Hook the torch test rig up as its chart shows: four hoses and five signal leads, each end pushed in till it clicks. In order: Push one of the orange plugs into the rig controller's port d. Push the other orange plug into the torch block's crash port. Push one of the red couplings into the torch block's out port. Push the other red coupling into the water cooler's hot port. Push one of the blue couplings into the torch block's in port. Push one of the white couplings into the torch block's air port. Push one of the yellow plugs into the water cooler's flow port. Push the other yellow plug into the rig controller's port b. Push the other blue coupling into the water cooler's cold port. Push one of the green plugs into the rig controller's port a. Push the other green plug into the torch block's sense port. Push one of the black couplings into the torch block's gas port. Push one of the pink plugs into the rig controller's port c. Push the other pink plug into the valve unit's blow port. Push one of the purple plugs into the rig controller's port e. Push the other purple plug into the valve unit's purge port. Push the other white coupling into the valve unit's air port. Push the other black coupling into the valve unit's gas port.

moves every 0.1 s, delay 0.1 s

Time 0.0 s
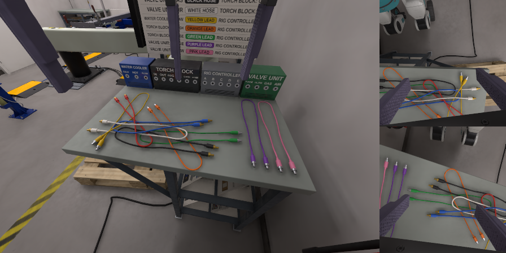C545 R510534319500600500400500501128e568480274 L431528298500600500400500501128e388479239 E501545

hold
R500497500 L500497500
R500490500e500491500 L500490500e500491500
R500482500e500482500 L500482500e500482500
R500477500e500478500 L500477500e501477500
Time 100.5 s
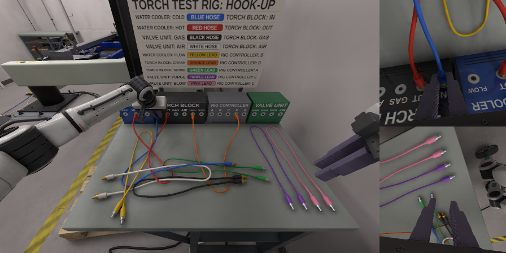C541 R581580296483598511448500414027e635535231 L458606392500582557400500501015e414554293 E498541

L501501499
hold
hold
hold
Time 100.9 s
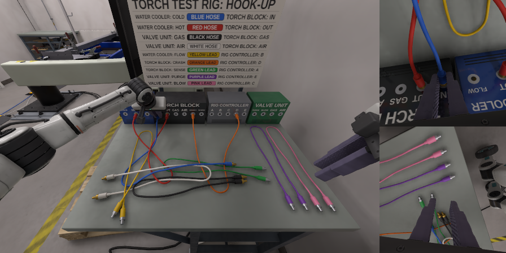C541 R581580296483598510448500414027e635535231 L458606391501581558400500501015e413555292 E498541

hold
hold
hold
hold
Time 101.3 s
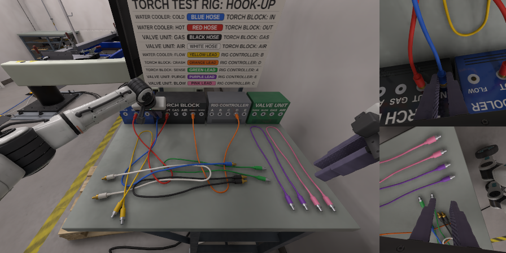C541 R581580296483598510448500414027e635535231 L458606391501581558400500501015e413555292 E498541

hold
hold
hold
hold
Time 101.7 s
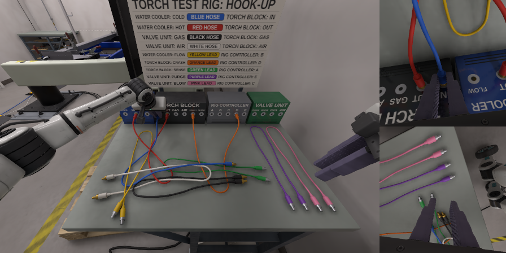C541 R581580296483598510448500414027e635535231 L458606391501581558400500501015e413555292 E498541

hold
hold
hold
hold
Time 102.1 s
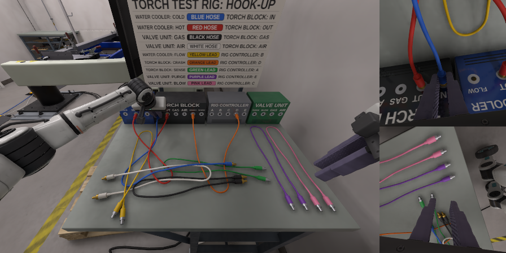C541 R581580296483598510448500414027e635535231 L458606391501581558400500501015e413555292 E498541

hold
hold
hold
hold
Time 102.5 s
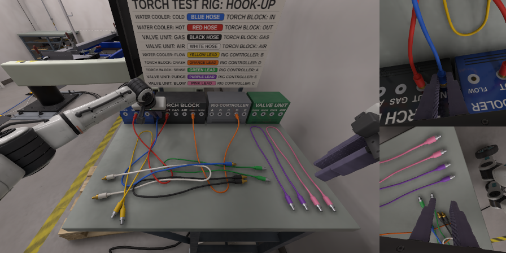C541 R581580296483598510448500414027e635535231 L458606391501581558400500501015e413555292 E498541

hold
hold
hold
hold
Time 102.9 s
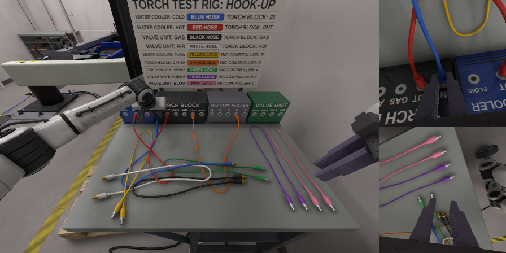C541 R581580296483598510448500414027e635535231 L458606391501581558400500501015e413555292 E498541

hold
hold
hold
hold
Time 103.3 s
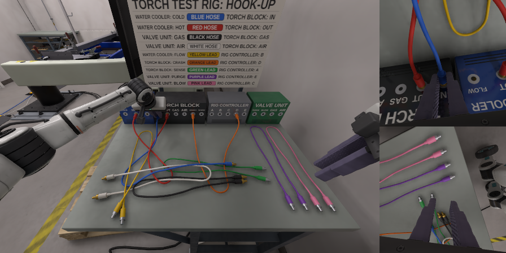C541 R581580296483598510448500414027e635535231 L458606391501581558400500501015e413555292 E498541

hold
hold
hold
hold
